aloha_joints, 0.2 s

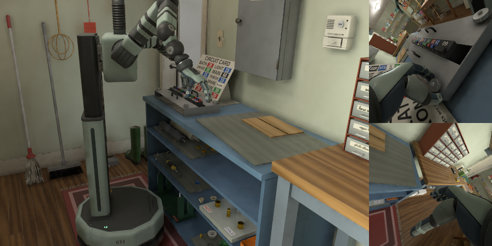R joints 141 5 -78 121 -50 3 -4, 343 -537 248, 0 0 -100, 77 -64 0, 81, tips 13 -10 103, 18 89 104, 3 90 105, -11 90 102. L joints 97 47 -4 43 -69 -62 -72, 466 440 64, 0 -1 -100, -8 100 -1, 43, tips 13 -12 104, 20 -67 105, 5 -67 105, -8 -34 55. Torso joints 754. Base. Camera 75 -1700 566, 17 93 -33, 98 -18 1
[1.694, 0.823, -0.068, 0.746, -1.207, -1.086, -1.260, 0.53, 0.013, -0.012, 0.104, 0.020, -0.067, 0.105, 0.005, -0.067, 0.105, -0.008, -0.034, 0.055, 2.453, 0.090, -1.360, 2.106, -0.865, 0.052, -0.063, 1.00, 0.013, -0.010, 0.103, 0.018, 0.089, 0.104, 0.003, 0.090, 0.105, -0.011, 0.090, 0.102, 0.754, 0.000, 0.000, 0.000]

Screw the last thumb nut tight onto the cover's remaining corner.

[1.704, 0.822, -0.079, 0.751, -1.213, -1.085, -1.255, 0.53, 0.013, -0.012, 0.104, 0.020, -0.067, 0.106, 0.005, -0.067, 0.105, -0.008, -0.034, 0.054, 2.453, 0.090, -1.360, 2.106, -0.865, 0.052, -0.063, 1.00, 0.013, -0.010, 0.103, 0.018, 0.089, 0.104, 0.003, 0.090, 0.105, -0.011, 0.090, 0.102, 0.754, 0.000, 0.000, 0.000]
